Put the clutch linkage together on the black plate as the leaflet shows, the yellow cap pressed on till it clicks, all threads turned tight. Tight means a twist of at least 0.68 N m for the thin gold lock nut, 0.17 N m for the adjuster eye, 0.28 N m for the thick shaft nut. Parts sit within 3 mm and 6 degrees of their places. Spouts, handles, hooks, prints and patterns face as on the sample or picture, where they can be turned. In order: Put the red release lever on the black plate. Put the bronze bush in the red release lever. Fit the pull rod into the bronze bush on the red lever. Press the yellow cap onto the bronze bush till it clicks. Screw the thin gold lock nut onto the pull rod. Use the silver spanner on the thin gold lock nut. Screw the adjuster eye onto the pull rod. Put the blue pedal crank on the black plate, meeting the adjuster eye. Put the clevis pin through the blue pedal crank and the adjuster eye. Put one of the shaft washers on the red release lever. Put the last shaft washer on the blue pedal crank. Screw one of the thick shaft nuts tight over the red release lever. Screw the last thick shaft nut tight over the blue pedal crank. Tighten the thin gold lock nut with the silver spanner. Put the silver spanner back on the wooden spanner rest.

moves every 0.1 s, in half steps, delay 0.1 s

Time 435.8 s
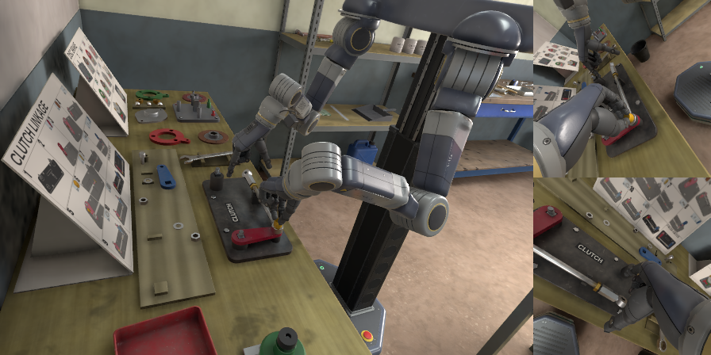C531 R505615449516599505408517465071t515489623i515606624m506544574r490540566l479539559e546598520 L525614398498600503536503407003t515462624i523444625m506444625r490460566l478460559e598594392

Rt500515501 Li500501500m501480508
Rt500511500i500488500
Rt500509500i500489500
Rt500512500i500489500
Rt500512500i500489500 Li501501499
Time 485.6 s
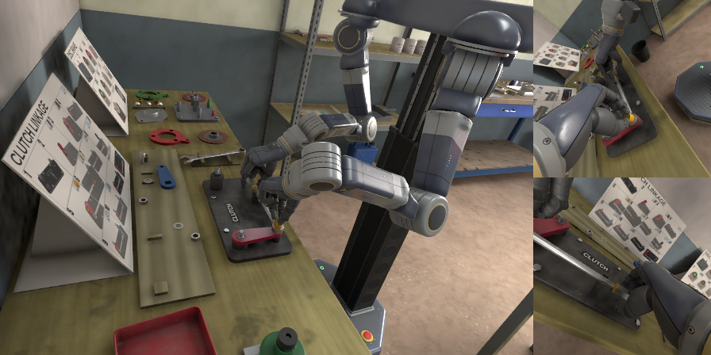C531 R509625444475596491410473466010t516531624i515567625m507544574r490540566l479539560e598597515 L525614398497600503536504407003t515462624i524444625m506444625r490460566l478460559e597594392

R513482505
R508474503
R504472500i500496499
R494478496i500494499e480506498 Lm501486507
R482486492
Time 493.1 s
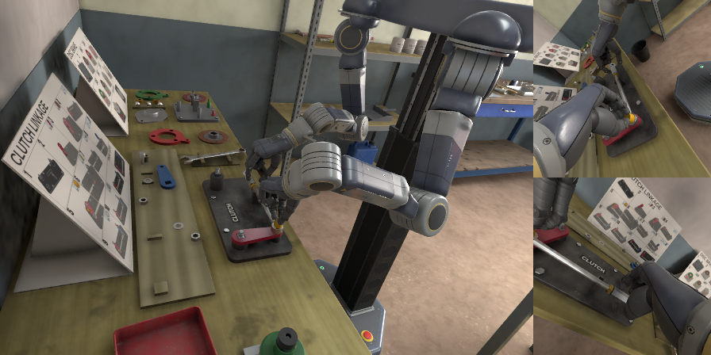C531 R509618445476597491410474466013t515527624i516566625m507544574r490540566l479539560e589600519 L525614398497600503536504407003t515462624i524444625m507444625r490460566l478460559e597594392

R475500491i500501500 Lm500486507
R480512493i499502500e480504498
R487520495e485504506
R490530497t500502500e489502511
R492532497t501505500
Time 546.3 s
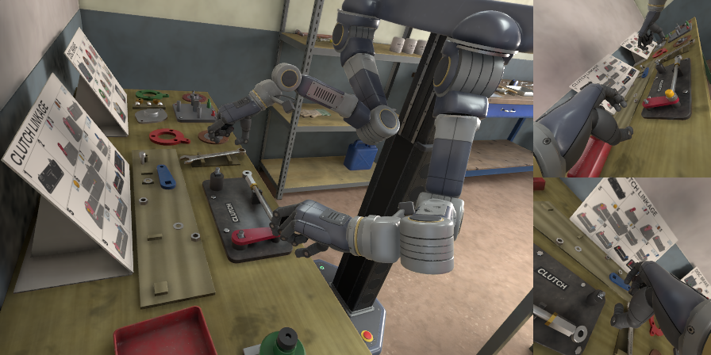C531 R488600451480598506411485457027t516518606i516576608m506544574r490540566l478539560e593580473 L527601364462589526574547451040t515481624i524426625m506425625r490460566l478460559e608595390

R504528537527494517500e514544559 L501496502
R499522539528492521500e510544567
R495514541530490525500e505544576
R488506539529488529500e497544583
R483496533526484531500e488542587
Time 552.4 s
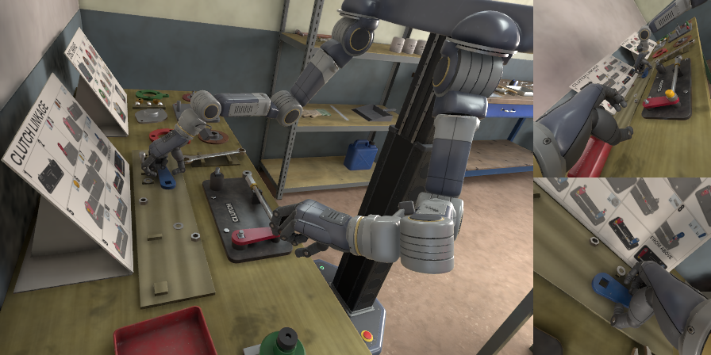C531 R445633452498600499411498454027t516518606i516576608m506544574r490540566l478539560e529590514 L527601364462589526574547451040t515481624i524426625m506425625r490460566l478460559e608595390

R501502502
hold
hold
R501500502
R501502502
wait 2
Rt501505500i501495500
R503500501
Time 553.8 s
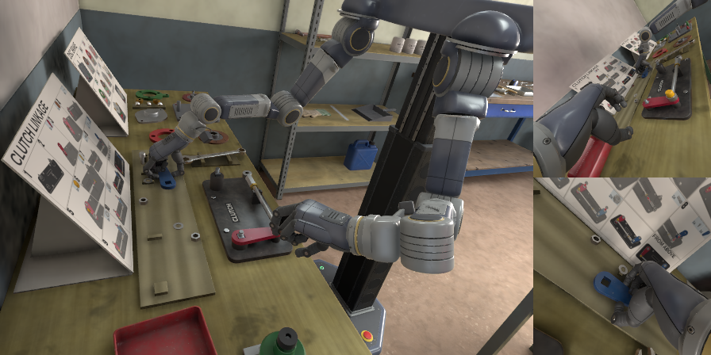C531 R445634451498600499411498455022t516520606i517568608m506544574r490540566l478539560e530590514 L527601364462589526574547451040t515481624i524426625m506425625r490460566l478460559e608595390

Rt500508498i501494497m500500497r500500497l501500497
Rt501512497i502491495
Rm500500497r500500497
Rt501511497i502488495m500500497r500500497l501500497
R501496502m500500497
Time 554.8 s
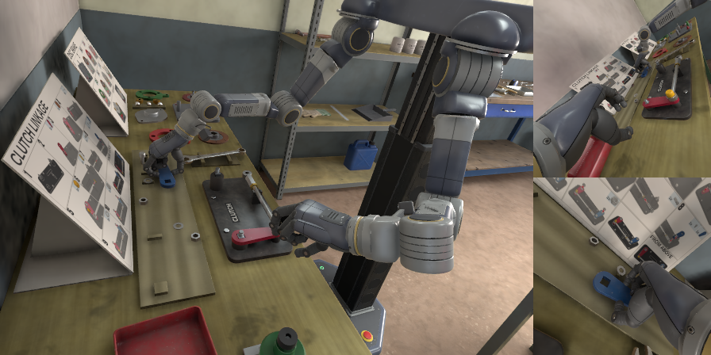C531 R446630452498600500409499458018t517523607i517568608m506544566r491540558l479539553e530590514 L527601364462589526574546451040t515481624i524426625m506425625r490460566l478460559e608595390

R512456502500526500500m500500497l500501499
R513452501498532501500
R513450501498536501500m500501498r499501499l500501499
R515452500499536498500
R517452499500536500500
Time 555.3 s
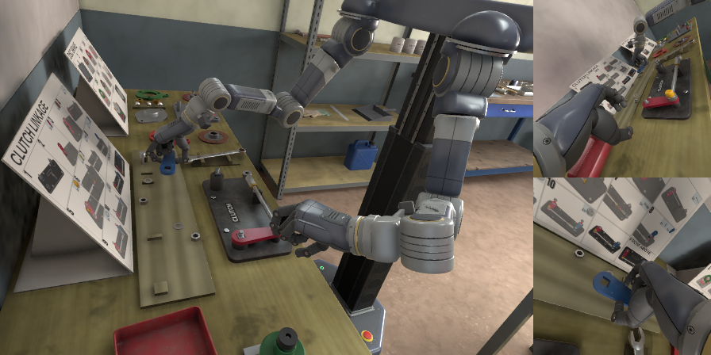C531 R448620452498600499401498483018t517523607i517568608m506544563r490541557l479541552e530589511 L527601364462589526574547451040t515481624i524426625m506425625r490460566l478460559e608595390

R522458500500538500500
R529468501502538499500r500502499l500501499
R537480500501536497500
R543488500500536500500
R548494500500538500500
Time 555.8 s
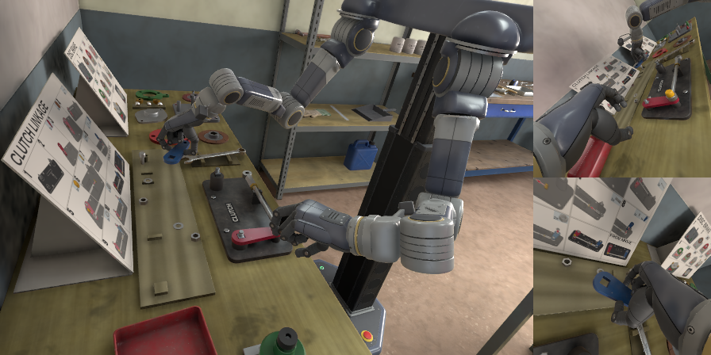C531 R457611451498600500402498522019t517523607i517568608m506545562r490543556l478542550e530588504 L527601364462589526574547451040t515481624i524426625m506425625r490460566l478460559e608595390

R552498500500536500500e507500484
R552500500500536500500
R550500501500538500500
R549498499499538498500
R549498499499536498500
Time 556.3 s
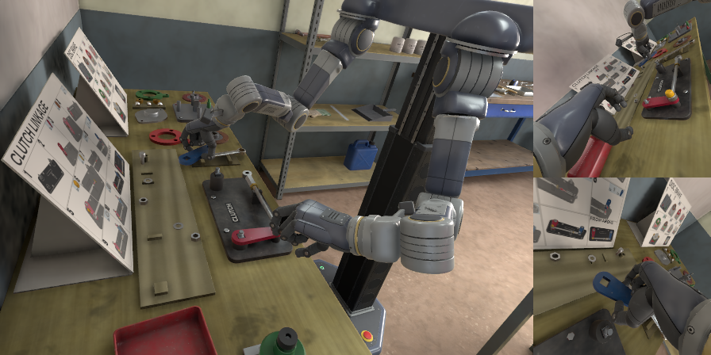C531 R470611451498600501415498552019t517523607i517568608m506545562r490543556l478542550e533588500 L527601364462589526574547451040t515481624i524426625m506425625r490460566l478460559e608595390

R549498499502536499500
R544498501502532499500
R535496501500526500500e523500471
R532496500498524501500e553504450
R537500500500528500500e574502437
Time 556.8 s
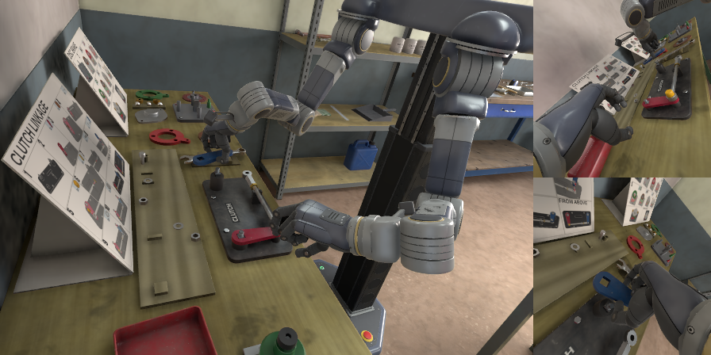C531 R482611450498600501436498577019t517523607i517568608m506545562r490543556l478542550e541588490 L527601364462589526574546451040t515481624i524426625m506425625r490460566l478460559e608595390

R542504502502530499500e577494434
R542506502500530500500e567488442
R539510501500530500500e556484451
R531510502500524500500e539484464
R520508502500516500500e523488478
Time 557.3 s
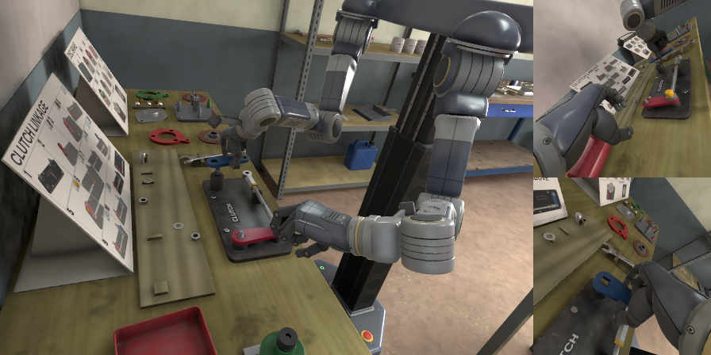C531 R492614450499600502458498591019t517523607i517568608m506545562r490543556l478542550e558586476 L527601364462589526574547451040t515481624i524426625m506425625r490460566l478460559e608595390

R510502503500510500500e508492488
R505498502e500496494
hold
R502498504
hold
R502500504501498502500
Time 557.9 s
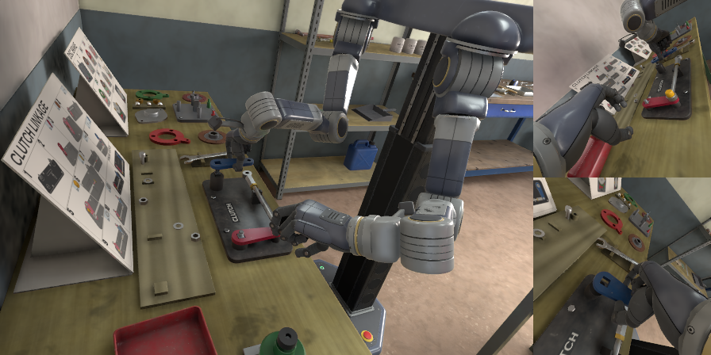C531 R493614450499600502462498593019t517523607i517568608m506545562r490543556l478542550e559585475 L527601364462589526574547451040t515481624i524426625m506425625r490460566l478460559e608595390

R500504504e508500499
R500510504500498504500t500511495e513502499
R503514503e513504501
R502516506499498503500e510502503
R502516504e505502502
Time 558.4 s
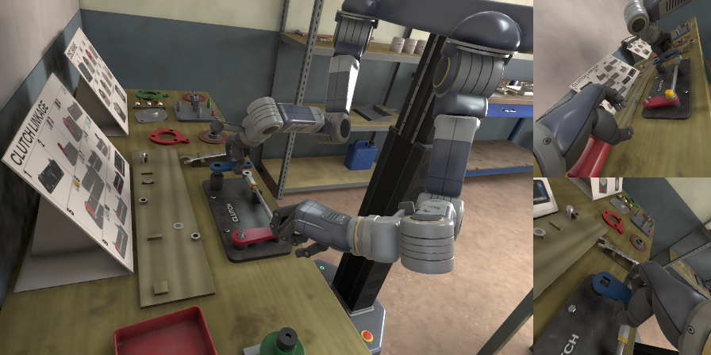C531 R493617450497600502461497592018t517523607i517568608m506545562r490543556l478542550e562586476 L527601364462589526574547451040t515481624i524426625m506425625r490460566l478460559e608595390

R501514502
R502514504
R502512504
R502508504
R501506502
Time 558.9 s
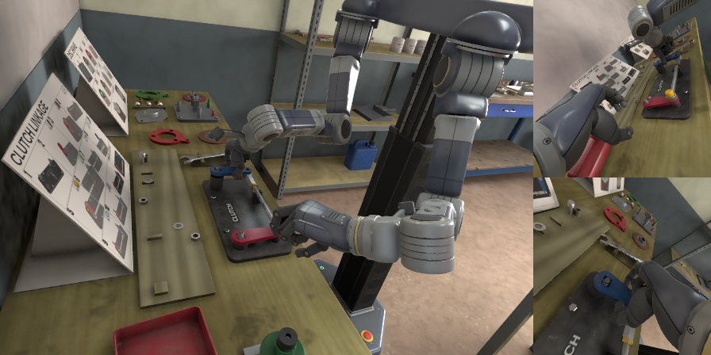C531 R493621450496600502460497592018t517523607i517568608m506545562r490543556l478542550e563587477 L527601364462588526574547451040t515481624i524426625m506425625r490460566l478460559e608595390

hold
hold
hold
Rt500510496i502489495
R500498504500500500500t500505498i501495498
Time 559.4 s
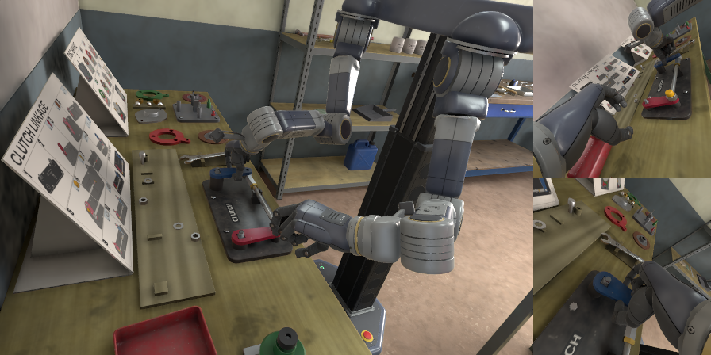C531 R493622450497600502460497592018t516523607i517568608m506545562r490543556l478542550e563587477 L527601364462589526574547451040t515481624i524426625m506425625r490460566l478460559e608595390

Rt500499500i500501500
Rt500498500i500502500
Rt500496500i500503500
Rt500496500i500503500
Rt499494500i499507500m500499504r500499502l500499501
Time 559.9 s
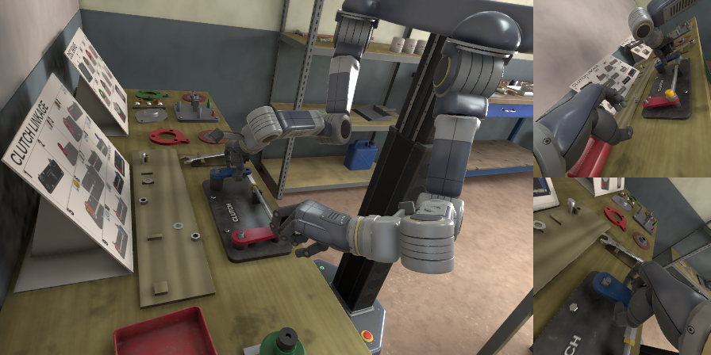C531 R493622450497600502460497592023t516520607i517571608m506545562r490543556l478542550e563587477 L527601364462589526574547451040t515481624i524426625m506425625r490460566l478460559e608595390

R503500501t499496500m500498507r500498506l501498505
Rt500499499i499503499m500499509r500498504l500498504
Rr500497504l501498506
Rm500500505r500498504
Rm500500503l501500504
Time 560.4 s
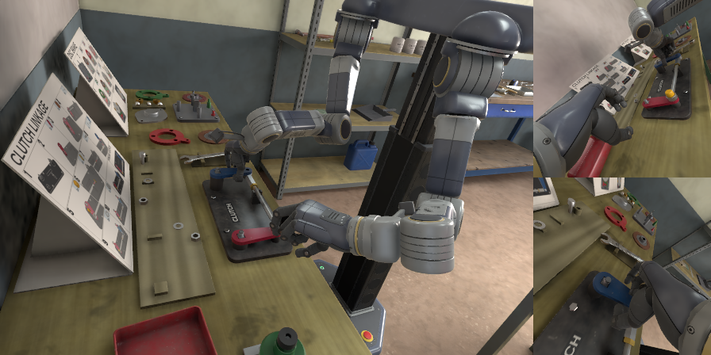C531 R493622450497600502460497592028t516517607i516576608m506543572r490540561l478539556e563587477 L527601364462588526574547451040t515481624i524426625m506425625r490460566l478460559e608595390

Rl500500502
Rr500500502l500500502
hold
Rr500501501
R501494502r500501501
R501486502
R502474504
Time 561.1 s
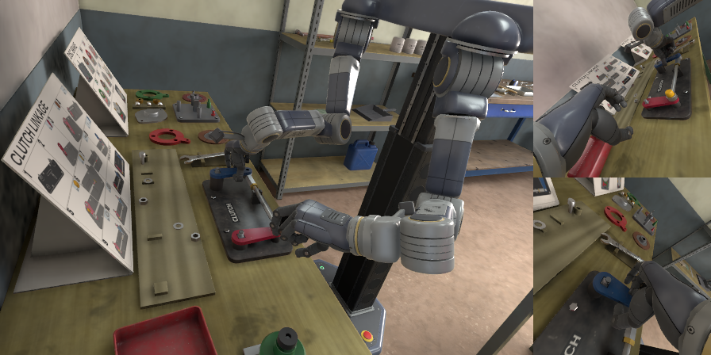C531 R493621450497600502460497592028t516517606i516576607m506543574r490540566l479539560e563587476 L527601364462589526574547451040t515481624i524426625m506425625r490460566l478460559e608595390

R502466504e508486482
R501466502e510482477
R503474501e508486482
R502484504
hold
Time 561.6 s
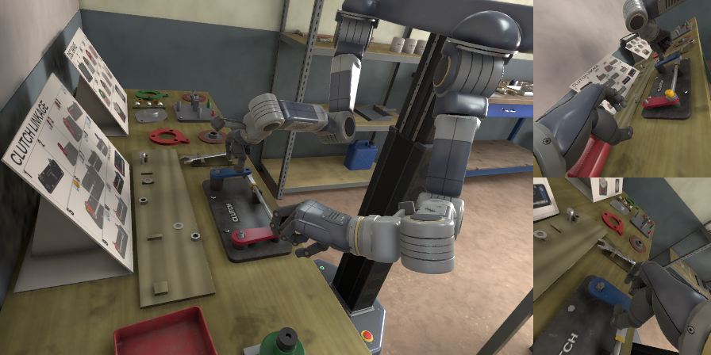C531 R493614450497600502460497592028t516517606i516576607m506543574r490540566l479539560e565584473 L527601364462588526574547451040t515481624i524426625m506425625r490460566l478460559e608595390

hold
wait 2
Ri500501501
Rt501498505i499505507
Rt502490514i498515515
Rt499479517i499524515
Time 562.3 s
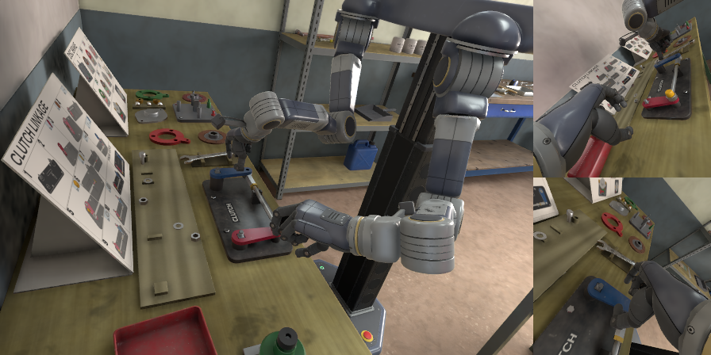C531 R493614450497600502460497592034t517515612i515582615m506543574r490540566l479539560e565584473 L527601364462589526574547451040t515481624i524426625m506425625r490460566l478460559e608595390

Rt498475512i500523509
Rt499481504
Rt499490499
hold
hold
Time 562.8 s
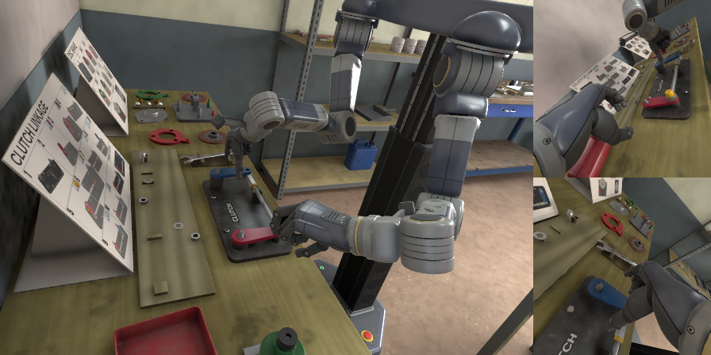C531 R493614450497600502460497592070t516489623i515604624m506543574r490540566l479539560e565584473 L527601364462589526574547451040t515481624i524426625m506425625r490460566l478460559e608595390

hold
Rt500499500
R499496503500498500500t500512501i500493501
R495492504500494500500t500517501i500488501e502496495
R485486506500488500500t500515501i500488501e503494492
R475480508500480500500t500512500e500494494
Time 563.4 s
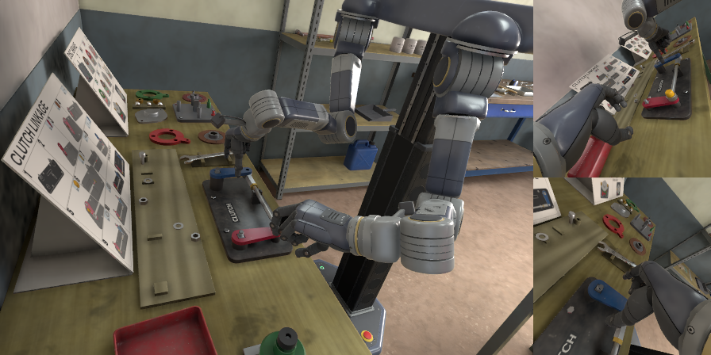C531 R492612451497600502456497590050t515503624i515592626m506543574r490540566l479539560e565584472 L527601364462589526574547451040t515481624i524426625m506425625r490460566l478460559e608595390

R464478513500474500500t500514500i500493499e491498499
R454482515500468500500t500513500i500491499
R446486516502464499500t500512500i500490500
R442492517501464497500t500509500i500488500
R441498515499466498500t500508500i500488500
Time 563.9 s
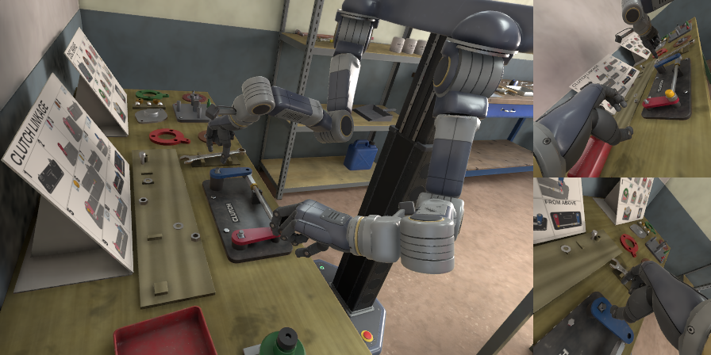C531 R478608454498600502431497573027t515520624i515579626m506543574r490540566l479539560e561584474 L527601364462589526574547451040t515481624i524426625m506425625r490460566l478460559e608595390

R441500515498464501500t500498500i500498500
R442498517498464501500t501506499i501492499m500500499r500500499l500500499
R440498518500464500500t500502500i500496500m500500501r500500501l501500500
R440500516500464500500t500507499i500491499m500500499r500500499l500500499
R441500515500464500500t499499500i499500500m500500501r500500501l501500500
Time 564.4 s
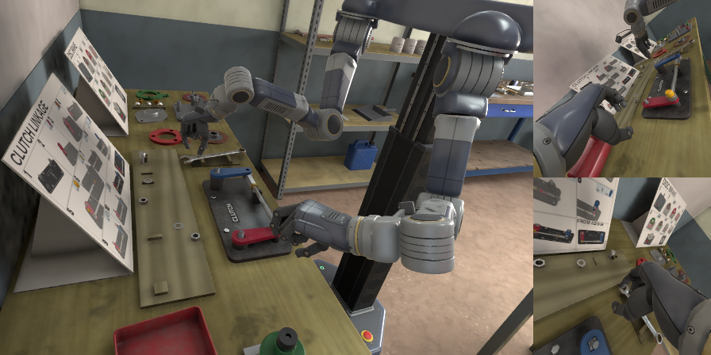C531 R463608457499600501412498548017t515525624i516570625m506543574r490540566l479539559e555585476 L527601364462588526574547451040t515481624i524426625m506425625r490460566l478460559e608595390

R442498517500464500500t500504499i500496499r500500499
R442498517500464500500t500498500i500501500r500500501
R440498516498464501500
R440498516498466501500t500498501
R442500517500466500500
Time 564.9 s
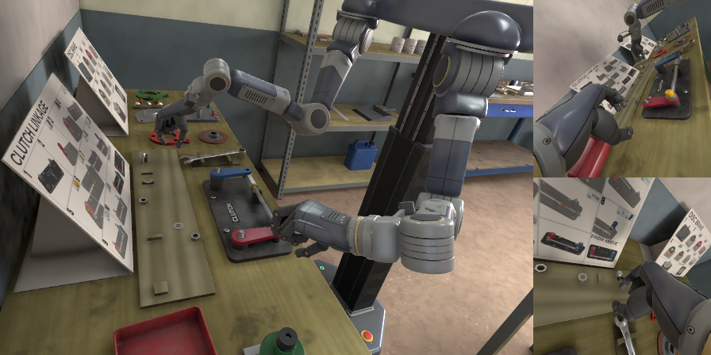C531 R446608461499600501401499516016t515525624i515568625m506543574r490540566l479539559e545583478 L527601364462588526574547451040t515481624i524426625m506425625r490460566l478460559e608595390

R441500515500464500500
R444504516500464500500
R448510515500464500500
R453518513498464501500
R461526511498468501500
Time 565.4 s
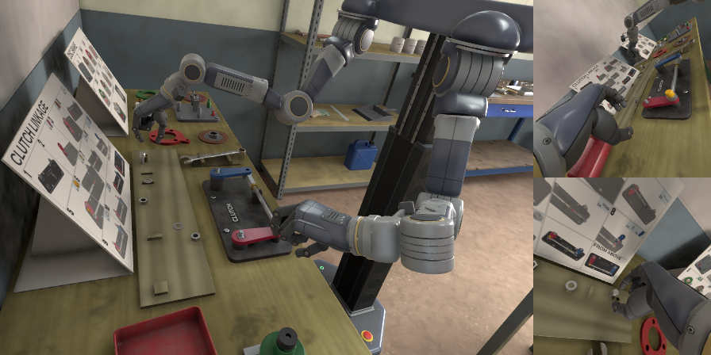C531 R431610464500600501402500482016t515525624i515568625m506543574r490540566l479539559e532578482 L527601364462589526574547451040t515481624i524426625m506425625r490460566l478460559e608595390

R472528511500474500500
R483520507500482500500
R493512505498490501500
hold
hold
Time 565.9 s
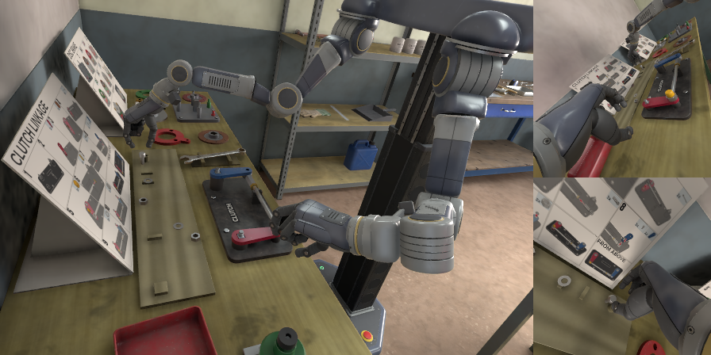C531 R425616466500600500406500465016t515525624i515568625m506543574r490540566l479539559e525575486 L527601364462589526574547451040t515481624i524426625m506425625r490460566l478460559e608595390

hold
R503508501
R503518503
R504524505
R504526505
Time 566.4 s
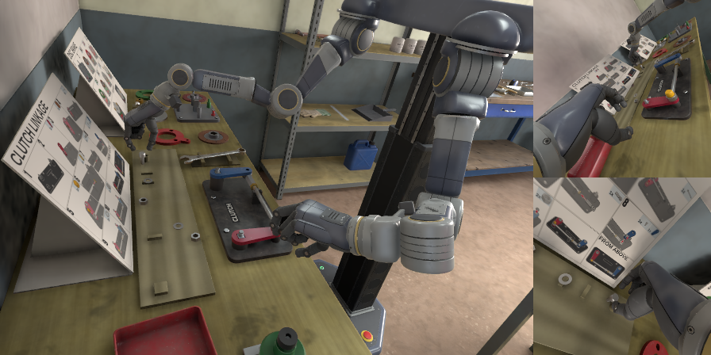C531 R425619466500600500406500465016t515525624i515568625m506543574r490540566l479539559e525576487 L527601364462589526574547451040t515481624i524426625m506425625r490460566l478460559e608595390

R503522503
R503514503
R501506502
R501502502
hold
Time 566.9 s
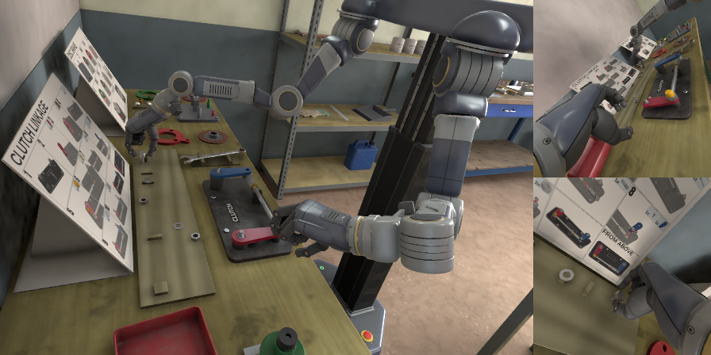C531 R425623466500600500406500465016t515525624i515568625m506543574r490540566l479539559e525577488 L527601364462589526574547451040t515481624i524426625m506425625r490460566l478460559e608595390

hold
R503498503
Rt500505500i500498500
Rt500506500i500497500
hold
Rt500505500i500497500
Rt500504500i500497500
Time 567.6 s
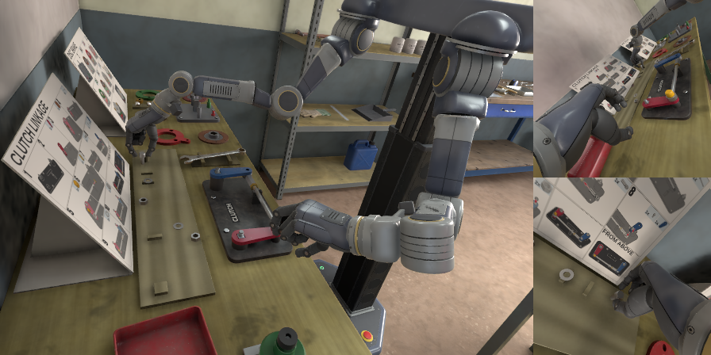C531 R425623466500600500406500465009t515530624i516566625m506543574r490540566l479539559e526577488 L527601364462589526574547451040t515481624i524426625m506425625r490460566l478460559e608595390

Rt500504500i500497500
Rt500504500i500496500
Rt499500500i500499500
Rt500504498i500497499m500500499r500500499
Rt501508497i501493498m500500497r500500497l500500498
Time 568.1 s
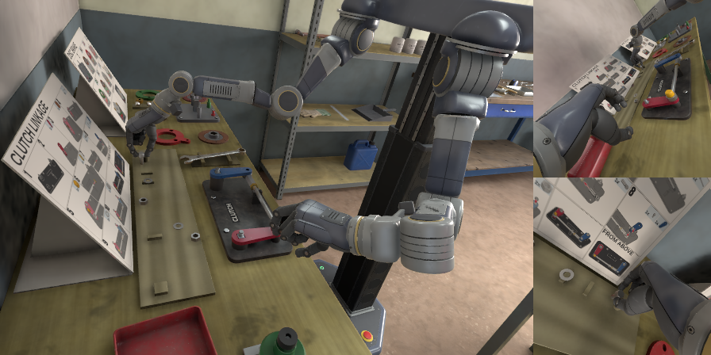C531 R425623466500600500406500465005t515533625i516564625m506543574r490540566l479539559e526577488 L527601364462589526574547451040t515481624i524426625m506425625r490460566l478460559e608595390

Rt501512496i501490497l500500497
Rm500500497r500500497
Rt501510497i501490497m500500497r500500497l501500497
Rm500500497r500500497
Rm500500497r500500497l501501498
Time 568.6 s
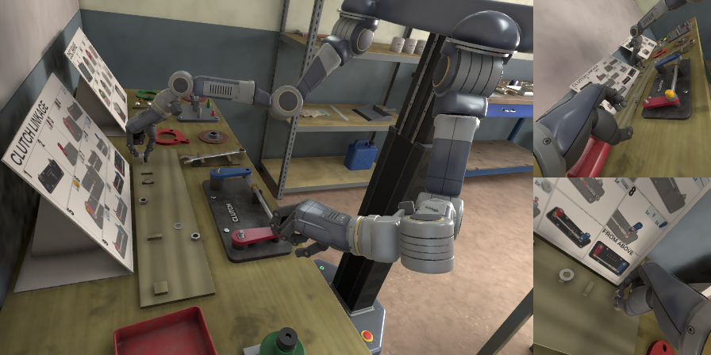C531 R425623466500600500406500465003t515535624i515563625m506543570r490540561l479539555e526577488 L527601364462589526574547451040t515481624i524426625m506425625r490460566l478460559e608595390

Rm500500497r500500497l500500498
hold
Rm500500497r500501497l500500498
hold
Rm500500497
Rm500501498r499501499l500501499
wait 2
Rm500501499r500501499l500501499
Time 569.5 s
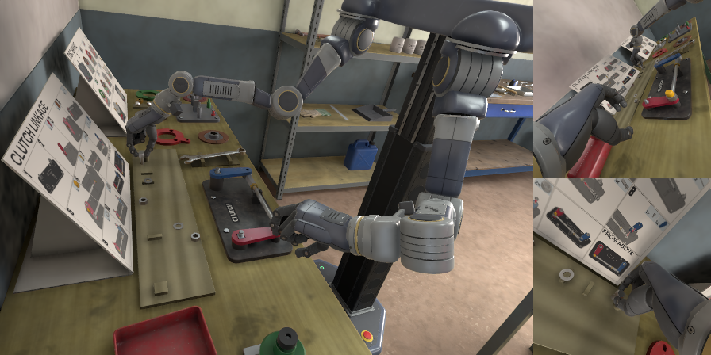C531 R425623466500600500406500465004t515535624i515563625m506545563r490542556l478541551e526577488 L527601364462589526574547451040t515481624i524426625m506425625r490460566l478460559e608595390

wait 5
R501496502
R501492502
R501488502
R503484501
R503480501
R503476503
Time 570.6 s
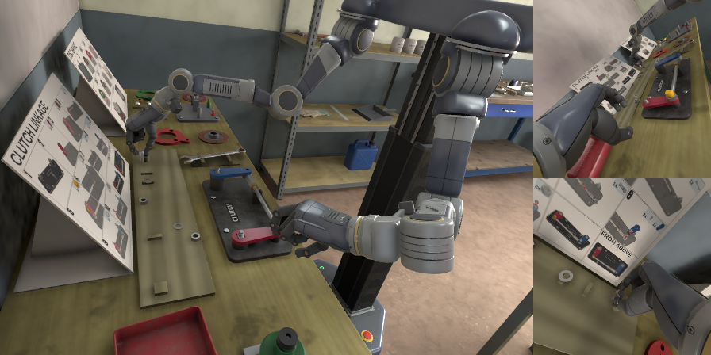C531 R425620466500600500406500465004t515535624i515563625m506545563r490542556l478541551e525576487 L527601364462589526574547451040t515481624i524426625m506425625r490460566l478460559e608595390

R507466501500498500500
R513456499500496500500
R525444498500494500500
R538440497500494500500
R553448493500492500500
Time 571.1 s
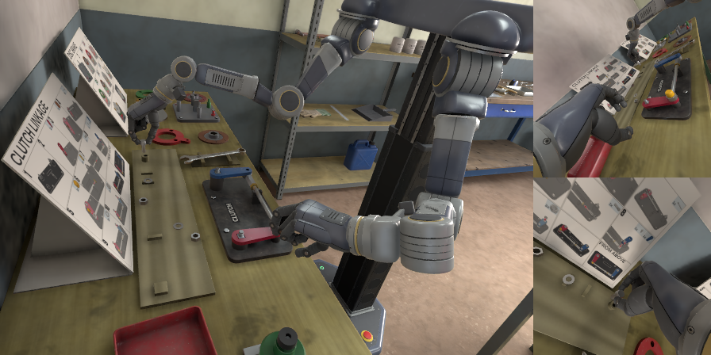C531 R429609465499600500408500462004t515535624i515563625m506545563r490542556l478541551e528577485 L527601364462589526574546451040t515481624i524426625m506425625r490460566l478460559e608595390

R570464491499492498500e539520484
R582480490499492498500
R591494489502490499500
R596500487502490499500
R596502487499490498500
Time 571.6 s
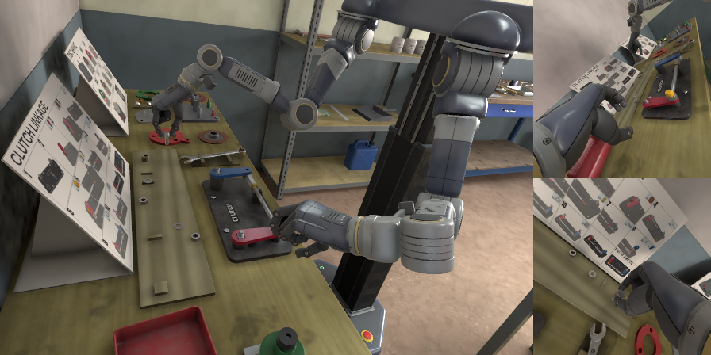C531 R450602462499600501411499454004t515535624i515563625m506545563r490542556l478541551e543586484 L527601364462589526574547451040t515481624i524426625m506425625r490460566l478460559e608595390

R597502488499490498500
R595502489499492498500
R594500487499492498500
R596500487499490498500
R596502487499490498500e553524534
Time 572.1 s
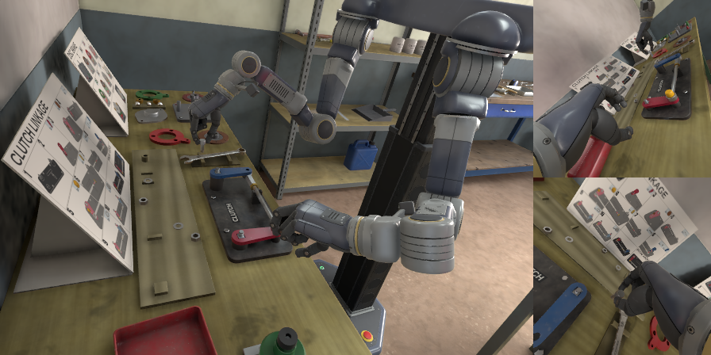C531 R473602459499600500415499448004t515535624i515563625m506545563r490542556l478541551e556594490 L527601364462589526574547451040t515481624i524426625m506425625r490460566l478460559e608595390

R594502487501492497500
R591506489501492497500
R581512491500492500500
R564516493500494500500
R545516494499494498500
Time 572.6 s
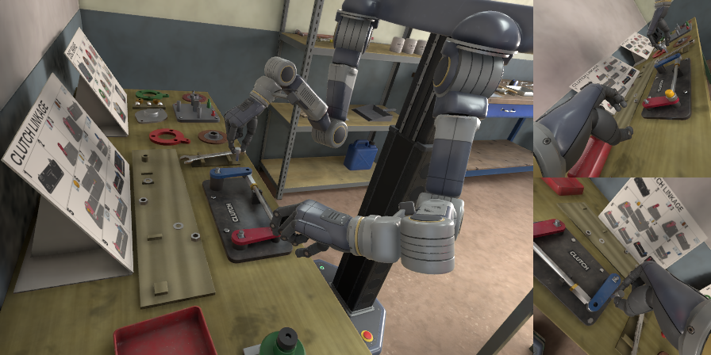C531 R500604455499600500420499440004t515535624i515563625m506545563r490542556l478541551e570601507 L527601364462588526574547451040t515481624i524426625m506425625r490460566l478460559e608595390

R523508497
R507502501t500509498i502489497r500501500
hold
hold
hold
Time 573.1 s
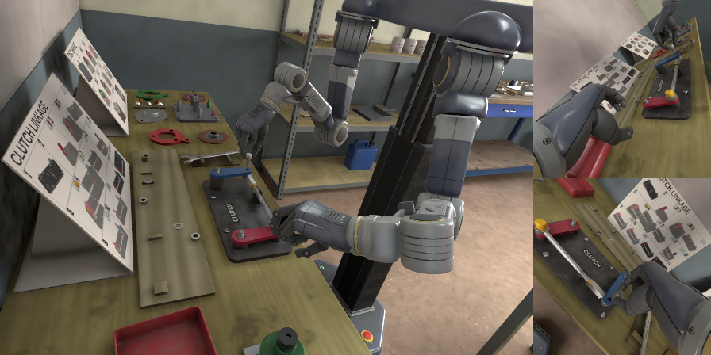C531 R504606454500600500421500439004t515534624i516562625m506545562r490543556l478541551e571602509 L527601364462589526574547451040t515481624i524426625m506425625r490460566l478460559e608595390

hold
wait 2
Rt501511496i501491497
hold
hold
R502504504
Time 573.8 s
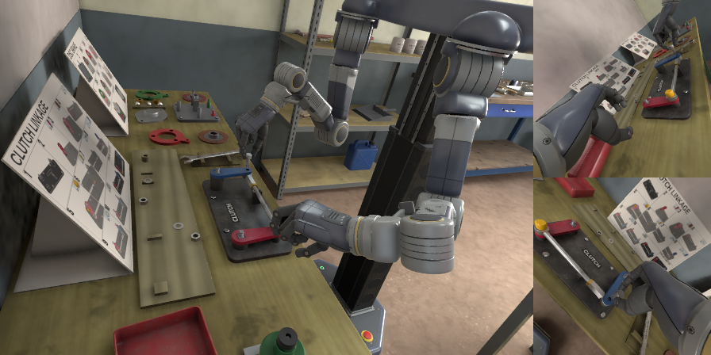C531 R504606454500600500421500439004t515535624i515563625m506545562r490543556l478541551e571602509 L527601364462589526574547451040t515481624i524426625m506425625r490460566l478460559e608595390

R502508506497500499500t501509497
R502512506
R502514506
R502512504
R501506502
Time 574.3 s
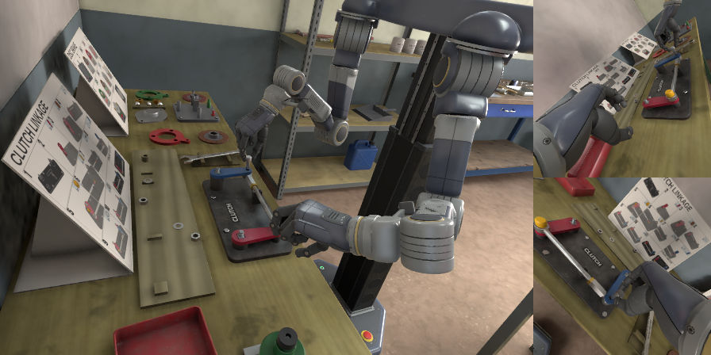C531 R504609455501600499421500439004t515535624i515563625m506545562r490543556l478541551e572602513 L527601364462589526574547451040t515481624i524426625m506425625r490460566l478460559e608595390

hold
hold
hold
R502502504
R502506504
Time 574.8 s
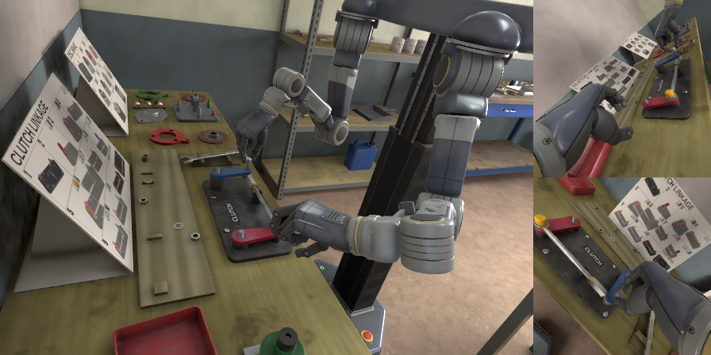C531 R504610455501600499421500439004t515535624i515563625m506545562r490543556l478541551e572602513 L527601364462589526574547451040t515481624i524426625m506425625r490460566l478460559e608595390

hold
hold
hold
R501502502
R501504502
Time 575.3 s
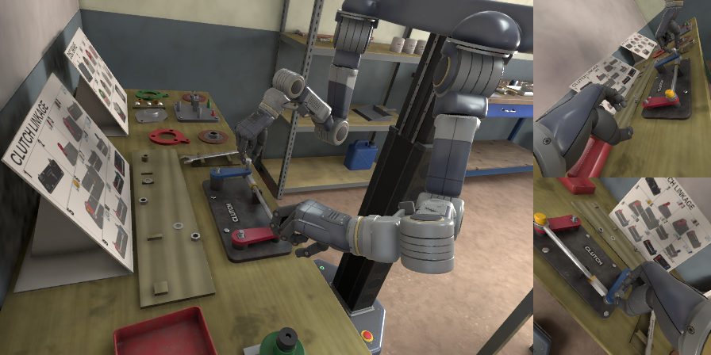C531 R504611455500600499421500439004t515535624i515563625m506545562r490543556l478541551e572602514 L527601364462589526574547451040t515481624i524426625m506425625r490460566l478460559e608595390

R501508502
R503508503
hold
R501500502
hold
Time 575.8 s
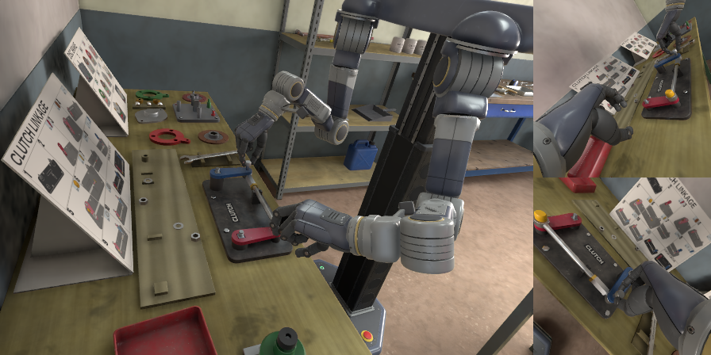C531 R504612455501600499421500439004t515535624i515563625m506545562r490543556l478541551e573602515 L527601364462589526574547451040t515481624i524426625m506425625r490460566l478460559e608595390

hold
R501500502
R501504502t502510497
R502508504
R502508504
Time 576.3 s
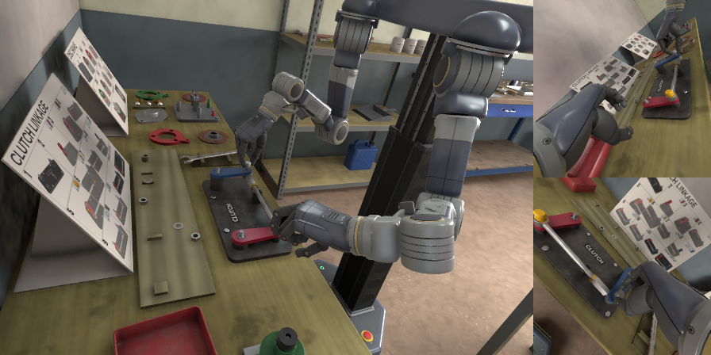C531 R504613455501600499421500439004t515535624i515562625m506545562r490543556l478541551e573602516 L527601364462589526574547451040t515481624i524426625m506425625r490460566l478460559e608595390

R501508502
R501506502
hold
hold
hold
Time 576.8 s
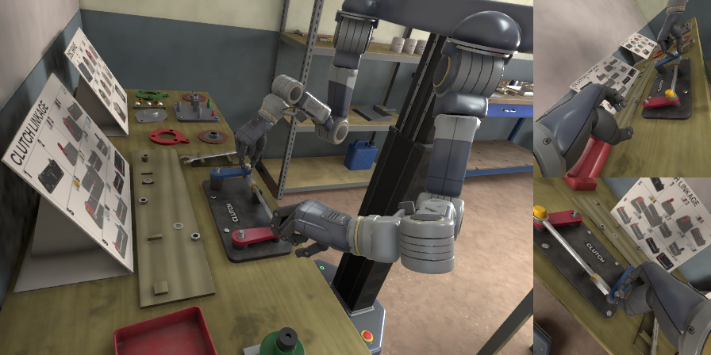C531 R504615455501600499421500439004t515535624i515562625m506545562r490543556l478541551e573603517 L527601364462589526574547451040t515481624i524426625m506425625r490460566l478460559e608595390

Rt501505499i501495499
Rt499500500i500499500
Rt500498500i500502500
Rt500497500i500503500
Rt500497500i500504500
Rt500497500
Rt500495500i500501500m500499504r500498502l500499502
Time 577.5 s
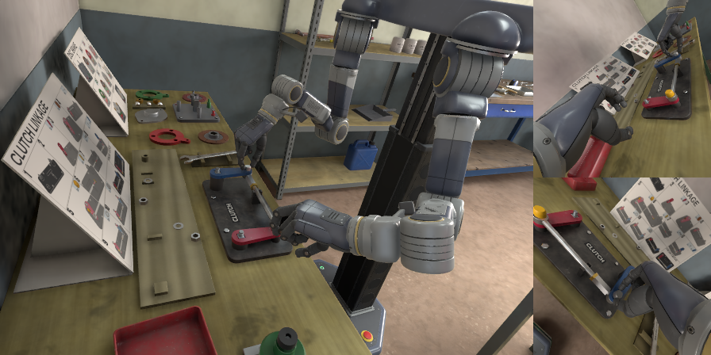C531 R504615455501600499421500439010t515531624i515566625m506545562r490543556l478541551e573603517 L527601364462589526574547451040t515481624i524426625m506425625r490460566l478460559e608595390

Rm500499506r500499504l500498505
Rl500499504
Rt500498500i500501500m500501504r500499506
Rm500501504l500500502
Rr500499505
